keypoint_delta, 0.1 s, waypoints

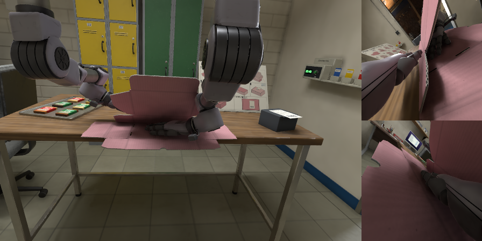R -40 346 673, -32 92 20, -82 -38 42, 29, tips 56 104 75, 30 143 97, 5 153 102, -20 144 99, -45 124 84. L -191 304 771, 34 94 4, -93 34 -15, 29, tips 55 -104 74, 30 -143 97, 5 -153 102, -20 -145 98, -44 -122 86. Base. Camera 1097, 2 33 94, 100 -6 0

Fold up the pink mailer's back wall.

R495513500507500490529518480t500500500i498484514m500474520r501490510l500500501 L499491515495502500505498500t512505499i500500500m500501500r500501500 B500500500
